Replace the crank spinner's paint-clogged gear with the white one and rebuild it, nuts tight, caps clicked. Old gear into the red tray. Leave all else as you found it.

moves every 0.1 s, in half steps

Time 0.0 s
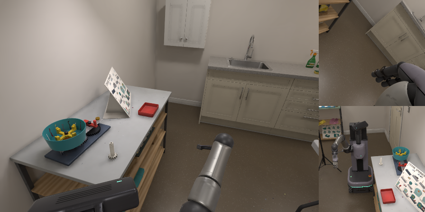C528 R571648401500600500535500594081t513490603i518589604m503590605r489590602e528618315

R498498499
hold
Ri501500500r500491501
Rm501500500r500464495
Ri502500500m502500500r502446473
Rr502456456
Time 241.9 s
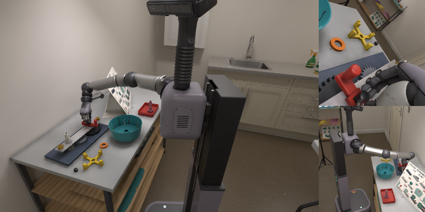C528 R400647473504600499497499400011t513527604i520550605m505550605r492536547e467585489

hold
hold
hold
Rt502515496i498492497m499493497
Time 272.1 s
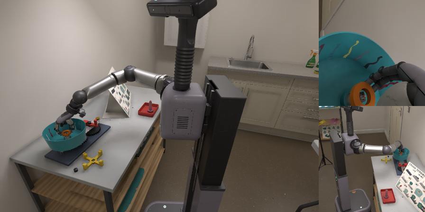C528 R385639434500600500409499459036t513514604i520563605m505563605r492537547e465575487

hold
R502500499
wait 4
R503498497
hold
hold
hold
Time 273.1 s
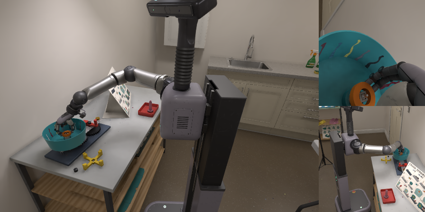C528 R386640434499600500409499459036t513514604i520563605m505563605r492537547e465576487

R503500497502500501500
R503504497
R503506497
R503508497
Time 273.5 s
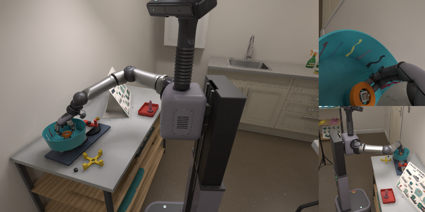C528 R386640434499600500409500459036t513514604i520563605m505563605r492537547e465576487

R501508498
R498508499
R498506499
R501506498
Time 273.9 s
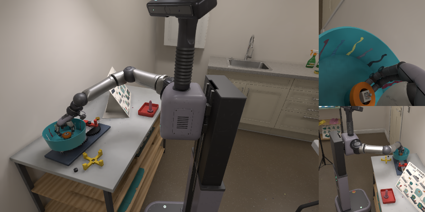C528 R385642434499600500409500459036t513514604i520563605m505563605r492537547e464576486

hold
hold
hold
hold
R501508498
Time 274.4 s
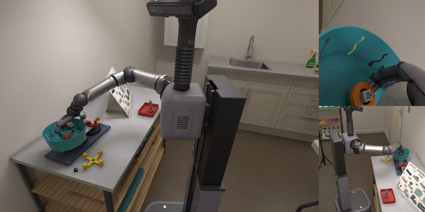C528 R386642434499600500409500459036t513514604i520563605m505563605r492537547e464577486

R501514498t501508499i499495499m501496499
R502514499t500503500i500498500m500499500
Rt500499500i500501500m500501500
Rt500498500i500502500m499502500
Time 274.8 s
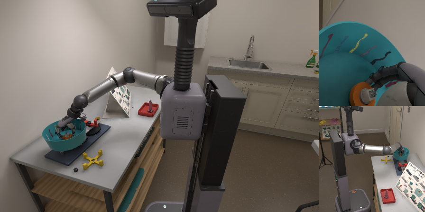C528 R386644434499600500409500459040t513512604i520565605m505564606r492537547e464577486

Rt500497500i500504500m500504500
Rt500496500i500504500m500504500
Rt500491500i500510500m500510500r500499504
Rm500509500r500497505
R501498498r500498506
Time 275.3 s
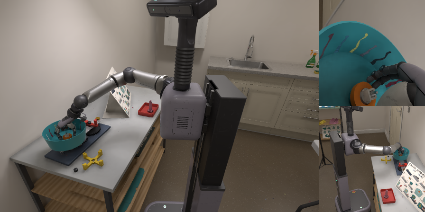C528 R386645434499600500409500459056t513505604i520573606m505573606r492535550e464577486

Rr500499505
hold
Rr500500502
Rr500500501
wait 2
